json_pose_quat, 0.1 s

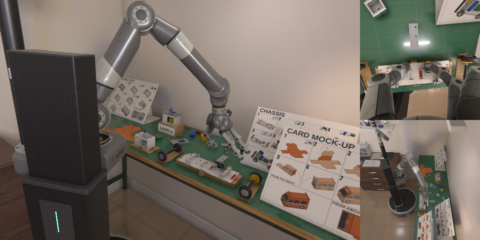R 289 -485 106, 10 -12 -99, -54 -84 5, 48, tips 0 -37 176, 30 124 158, 0 35 178, -30 125 157. Base. Camera -641 -450 539, 93 15 -33, 18 -98 7
{"arm": {"position": [0.289, -0.485, 0.106], "rotation": [0.043, 0.958, -0.276, 0.066], "gripper": 0.048, "thumb": [0.000, -0.037, 0.176], "index": [0.030, 0.124, 0.158], "middle": [0.000, 0.035, 0.178], "ring": [-0.030, 0.125, 0.157]}, "base": [0.000, 0.000, 0.000]}

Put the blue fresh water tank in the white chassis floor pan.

{"arm": {"position": [0.343, -0.459, 0.106], "rotation": [0.082, 0.920, -0.349, 0.157], "gripper": 0.066, "thumb": [0.000, -0.046, 0.176], "middle": [0.000, 0.043, 0.178]}}
